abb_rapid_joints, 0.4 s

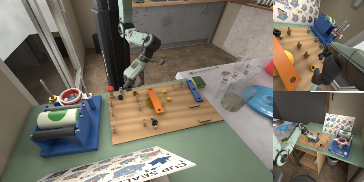R joints 12 -7 109 -38 -94 76, 414 -201 832, 0 -3 -100, -6 -100 3, 23, tips 22 27 129, 23 86 131, 8 52 89, -14 49 79. Torso joints 720. Camera 851 -519 1328, -57 44 -69, 62 79 -1
MoveAbsJ [12.3,-7.0,108.7,-38.2,-93.6,75.6], vmax, fine, tool0;
g_MoveTo 23.2;
Set_thumb [22.2,26.8,129.0];
Set_index [22.6,85.9,130.8];
Set_middle [7.9,52.2,89.1];
Set_ring [-13.6,48.6,79.3];
Set_torso [720.2];

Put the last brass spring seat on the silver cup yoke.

MoveAbsJ [12.5,-7.3,105.4,-37.9,-90.6,77.6], vmax, fine, tool0;
Set_thumb [22.3,26.6,129.0];
Set_index [22.6,86.1,130.9];
Set_middle [8.0,52.2,89.0];
Set_ring [-13.5,48.7,78.9];
